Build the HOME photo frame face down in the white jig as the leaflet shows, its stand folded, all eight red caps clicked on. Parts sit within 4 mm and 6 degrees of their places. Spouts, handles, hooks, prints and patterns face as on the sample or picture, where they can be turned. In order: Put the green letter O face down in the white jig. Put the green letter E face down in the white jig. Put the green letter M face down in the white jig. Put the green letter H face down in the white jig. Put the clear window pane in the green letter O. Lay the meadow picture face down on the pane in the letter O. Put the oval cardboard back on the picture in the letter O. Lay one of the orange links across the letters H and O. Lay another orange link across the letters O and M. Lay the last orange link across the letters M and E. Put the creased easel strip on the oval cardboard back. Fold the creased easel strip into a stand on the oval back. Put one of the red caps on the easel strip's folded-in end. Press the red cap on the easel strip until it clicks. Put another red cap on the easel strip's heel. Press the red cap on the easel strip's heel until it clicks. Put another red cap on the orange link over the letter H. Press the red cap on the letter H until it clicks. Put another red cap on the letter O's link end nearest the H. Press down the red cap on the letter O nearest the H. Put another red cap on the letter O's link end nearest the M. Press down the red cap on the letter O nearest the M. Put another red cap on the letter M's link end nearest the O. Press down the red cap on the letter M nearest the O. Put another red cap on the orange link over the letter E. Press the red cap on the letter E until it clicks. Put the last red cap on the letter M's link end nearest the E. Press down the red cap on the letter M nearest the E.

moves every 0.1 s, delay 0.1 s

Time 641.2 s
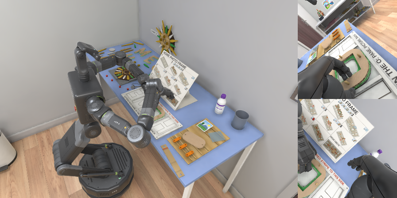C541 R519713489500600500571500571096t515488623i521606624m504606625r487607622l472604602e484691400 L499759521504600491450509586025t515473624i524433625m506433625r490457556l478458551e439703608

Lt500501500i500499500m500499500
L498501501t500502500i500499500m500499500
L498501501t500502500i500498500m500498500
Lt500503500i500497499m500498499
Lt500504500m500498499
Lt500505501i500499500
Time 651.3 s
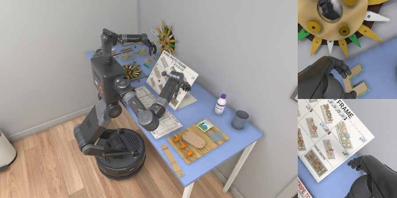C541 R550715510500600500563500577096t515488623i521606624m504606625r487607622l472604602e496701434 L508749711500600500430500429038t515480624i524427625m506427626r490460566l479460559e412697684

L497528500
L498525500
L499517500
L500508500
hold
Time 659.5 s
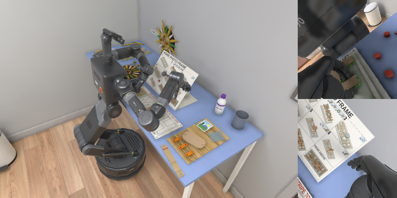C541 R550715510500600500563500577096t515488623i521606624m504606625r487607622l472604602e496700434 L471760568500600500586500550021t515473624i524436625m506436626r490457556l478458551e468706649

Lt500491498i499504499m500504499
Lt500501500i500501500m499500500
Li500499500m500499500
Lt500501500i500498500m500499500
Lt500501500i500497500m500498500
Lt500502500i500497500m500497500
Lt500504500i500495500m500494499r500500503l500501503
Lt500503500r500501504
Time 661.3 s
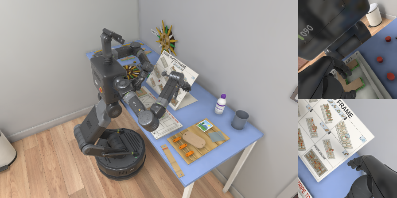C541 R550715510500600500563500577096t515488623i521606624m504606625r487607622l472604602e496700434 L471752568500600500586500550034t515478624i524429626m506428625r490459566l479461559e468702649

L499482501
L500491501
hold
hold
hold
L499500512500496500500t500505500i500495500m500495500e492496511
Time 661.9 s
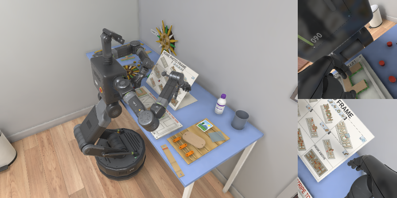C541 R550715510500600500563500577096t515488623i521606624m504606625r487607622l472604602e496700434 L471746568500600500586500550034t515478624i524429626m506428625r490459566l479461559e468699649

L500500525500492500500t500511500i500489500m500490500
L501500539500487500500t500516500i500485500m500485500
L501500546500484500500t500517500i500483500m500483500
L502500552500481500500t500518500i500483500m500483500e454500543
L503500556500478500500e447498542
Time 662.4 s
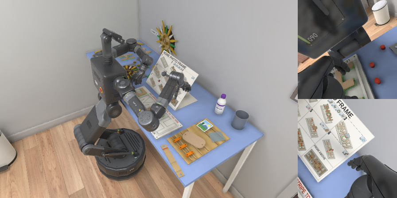C541 R550715510500600500563500577096t515488623i521606624m504606625r487607622l472604602e496700434 L472747581500600500577500564066t515493625i524412626m506412625r490459566l479461559e457699662

L503500559500475500500e442499538
L502500560500472500500m500498500e438501533
L502500559500471500500e438501527
L502500557501470500500e442500520
L502500555501470500500e446500514
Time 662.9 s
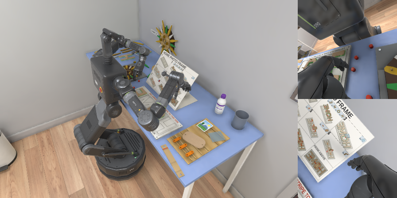C541 R550715510500600500563500577096t515488623i521606624m504606625r487607622l472604602e496700434 L473747610500600499542501591090t515506625i524401626m506401625r490459566l479461559e428699680

L503499553501470500500e449500510
L502500550500470500500e453501506
L502500547500470500500e458501503
L502500547500469500500e460501501
L502500545500469500500e465500499
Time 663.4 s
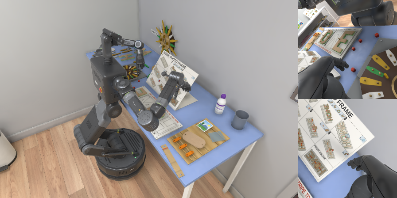C541 R550715510500600500563500577096t515488623i521606624m504606625r487607622l472604602e496701434 L475747636500600499490501600090t515506625i524401626m506401625r490459566l479461559e403699684

L502500544500469500500e467500498
L502499543500470500500e472499497
L502500543501470500500
L502500543501470500500
L502500543500469500500
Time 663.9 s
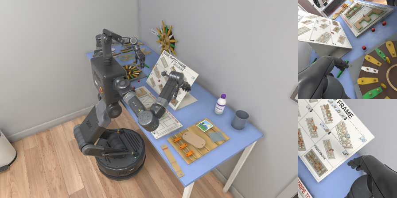C541 R550715510500600500563500577096t515488623i521606624m504606625r487607622l472604602e496701434 L476747658500600499441501580090t515506625i524401626m506401625r490459566l479461559e387699683

L503500544500469500500
L503500544500470500500
L502500545501470500500
L502500546501470500500
L503500547500469500500
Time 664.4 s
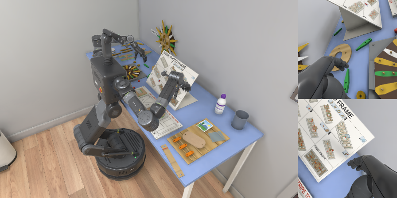C541 R550715510500600500563500577096t515488623i521606624m504606625r487607622l472604602e496701434 L477748680500600499408501539090t515506625i524401626m506401625r490459566l479461559e379700682

L503500549500469500500e500496500
L503501551500470500500
L503500554501470500500
L503501557501470501500
L503500559501471501500
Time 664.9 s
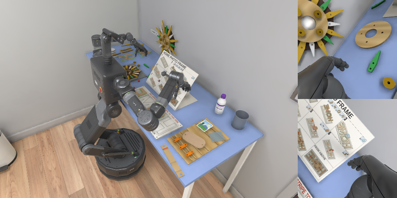C541 R550715510500600500563500577096t515488623i521606624m504606625r487607622l472604602e496700434 L478748706501600499401500486090t515506625i524401626m506401625r490459566l479461559e380699682

L504500559500472500500
L504500557500475500500
L504500554501478500500e530496505
L503500548501482501500
L503499541501485500500
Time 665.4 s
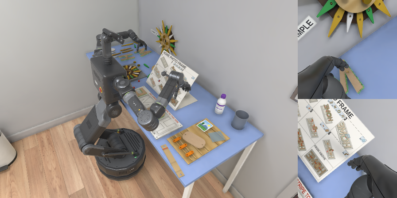C541 R550715510500600500563500577096t515488623i521606624m504606625r487607622l472604602e496701434 L480748735500600499418500443090t515506625i524401626m506401625r490459566l479461559e391698684

L502500533501488500500
L502500526501491500500
L501499515
hold
L500499500
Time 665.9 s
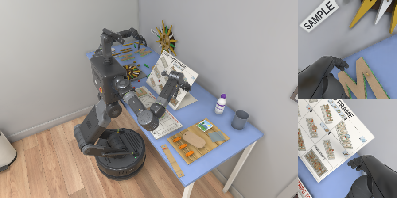C541 R550715510500600500563500577096t515488623i521606624m504606625r487607622l472604602e496701434 L481749751500600499430500429090t515506625i524401626m506401625r490459566l479461559e403698684

hold
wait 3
L501499499
hold
hold
hold
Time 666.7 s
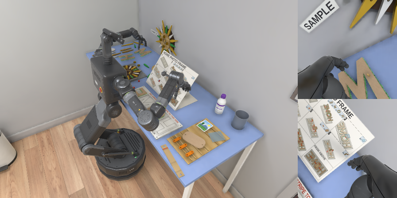C541 R550715510500600500563500577096t515488623i521606624m504606625r487607622l472604602e496701434 L481748751500600500430500429090t515506625i524401626m506401625r490459566l479461559e403698684

L499510502
L498522503
L498530503500501501500
L499528503
L500523502
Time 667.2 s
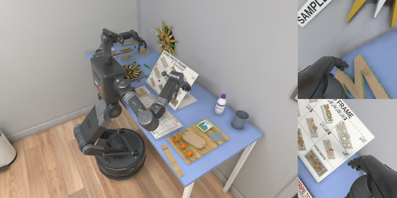C541 R550715510500600500563500577096t515488623i521606624m504606625r487607622l472604602e496701434 L480756752500600500429500429090t515506625i524401626m506401625r490459566l479461559e404701684

L499516501
L500508499
hold
hold
L499499500
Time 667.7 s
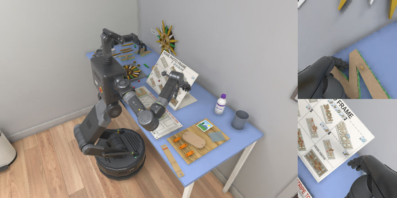C541 R550715510500600500563500577096t515488623i521606624m504606625r487607622l472604602e496701434 L480763752499600500429500429090t515506625i524401626m506401625r490459566l479461559e405704684

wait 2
Lt500498500i500501500m500503500
Lt500493500i500507500m500508500
Lt500489500i500510500m500512500
Lt500490500i500510500m500511500
Lt500495500i500502500m500505500
Lt500503500i500503500m500504500
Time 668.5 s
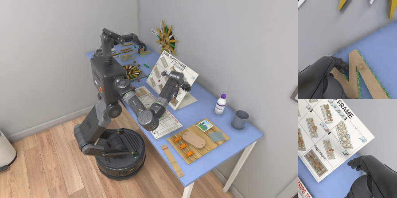C541 R550715510500600500563500577096t515488623i521606624m504606625r487607622l472604602e496701434 L480763752499600500429500429072t515498625i524410626m507411626r490459566l479461559e405704684

hold
hold
Li500503500
Lt500494501i500501500m499503500r500500499
Lt501487501i500504500m499506499r500500497l500500498
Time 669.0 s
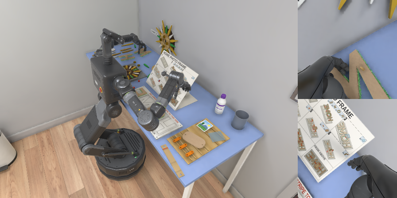C541 R550715510500600500563500577096t515488623i521606624m504606625r487607622l472604602e496701434 L480763752499600500429500429073t515501625i523413626m507414626r490459566l479461559e405704684

Lt501481501i500507500m499508499
Lr500500497l501500497
Lt501483500m500508499r500500497
L500498500i500507500r500500497l501499498
L500493500r500500497l500500498
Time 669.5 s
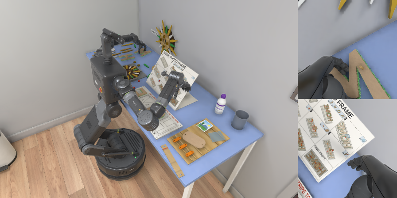C541 R550715510500600500563500577096t515488623i521606624m504606625r487607622l472604602e496701434 L480763752499600500429499429066t515496625i523414626m507416625r490459562l479461556e405704684

L500485500t500485499i501508499m499509498r500500497l500500498e499491500
L500477499
L500472499t500485500i501507500r500499497l500499498
L500471499
L499471500500500499500
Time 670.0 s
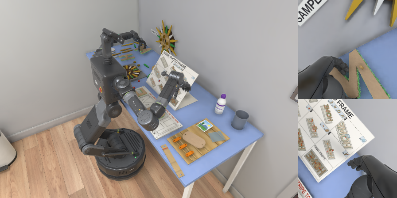C541 R550715510500600500563500577096t515488623i521606624m504606625r487607622l472604602e496700434 L480754752500600500429500429064t515495625i522415625m508417625r490459558l479460553e404701684

L499474500r500499499l500499499
L499479500
L501487500
Lt501485499r499499499
hold
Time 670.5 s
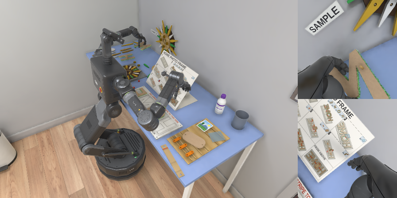C541 R550715510500600500563500577096t515488623i521606624m504606625r487607622l472604602e496700434 L480745752500600500429500429064t515495625i522415626m508417625r490458557l478459551e404697684

hold
hold
B498498500
B490492500
Lt501487500m498507499l500500499 B479482500
B469473500
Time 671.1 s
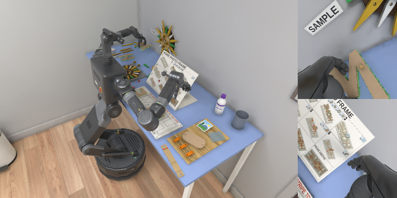C541 R550715510500600499563501577096t515488623i521606624m504606625r487607622l472604602e495700432 L480746751500600499429500429063t515494625i522415626m508417625r490457556l478458551e403697683

Li501506500 B461466499
B454461499
B450458499
B451458500
B454461499
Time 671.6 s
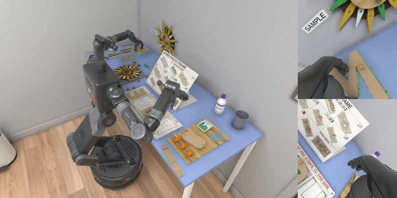C541 R541715483500600500564500577096t515488623i521606624m504606625r487607622l472604602e486701406 L471744725500600500429500430064t515495625i522415626m507417625r490457556l478458551e394697657

B459464499
B467471499
Lt501485500i501507500m499508499 B476479500
B486488500
hold
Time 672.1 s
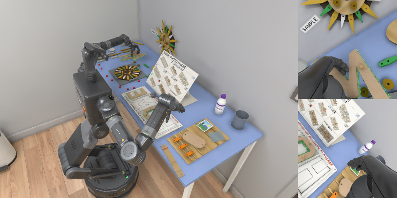C541 R532715457500600500564500577096t515488623i521606624m504606625r487607622l472604602e477700382 L464744699500600500429501430064t515495625i522415626m508417625r490457556l478458551e387697633

hold
L501502503
hold
hold
hold
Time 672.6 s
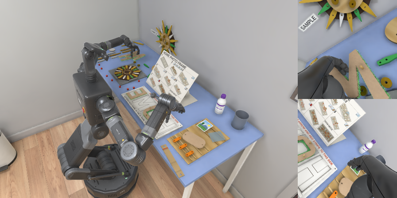C541 R532715458500600499564501577096t515488623i521606624m504606625r487607622l472604602e477700381 L464745700500600500429500430064t515495625i522415626m508417625r490457556l478458551e387697632

hold
hold
hold
L490499495
L480498488
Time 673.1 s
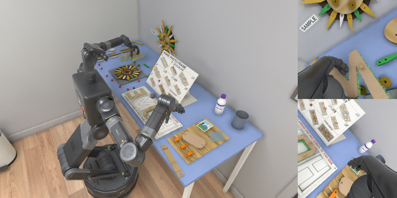C541 R532715457500600500564500577096t515488623i521606624m504606625r487607622l472604602e477700381 L463745699500600500429500430063t515495625i522415626m508417625r490457556l478458551e386697632

L469498482
L464498478
L457498475499500501500
L456498470
L461498462
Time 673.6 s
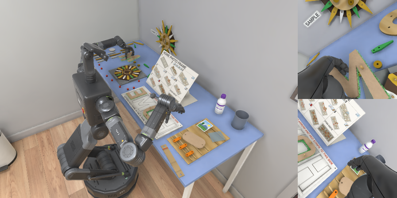C541 R532715457500600500564500577096t515488623i521606624m504606625r487607622l472604602e477700381 L448744690500600500429500430063t515495625i522415626m508417625r490457556l478458551e366698630

L469498454500501501500
L486498449500502501500
L501499445499503501500
L514500444499503500500
L520500446499503500500
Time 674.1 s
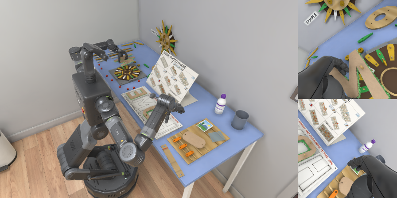C541 R531715457500600500564500577096t515488623i521606624m504606625r487607622l472604602e477700381 L436744667499600501428500431063t515495625i522415626m508417625r490457556l478458551e345700623

L522500446499503500500
L523500446499503500500
L522501446499503500500
L522501447500503500500
L522500447500503500500e525495511
